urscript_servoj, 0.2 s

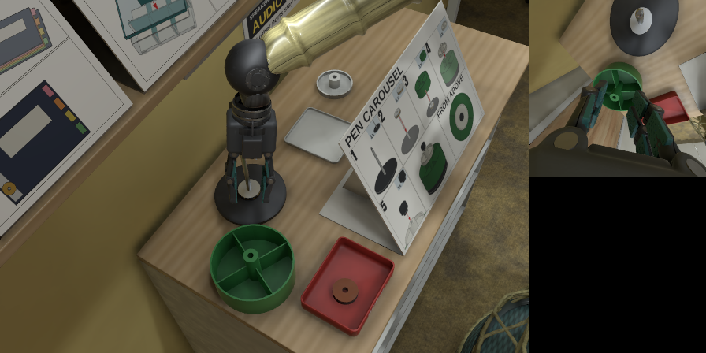R joints 136 -4 49 77 -14 -59 97, 731 276 189, -7 33 -94, -80 -58 -15, 44. Torso joints 430. Camera 343 685 1001, 38 -44 -81, -83 -55 -9
servoj([2.3736, -0.0757, 0.8489, 1.3411, -0.2363, -1.0343, 1.6978])
rq_move(155)
set_torso([0.430])

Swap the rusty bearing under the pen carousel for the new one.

servoj([2.3763, -0.1286, 0.8575, 1.2990, -0.2814, -1.1001, 1.6168])
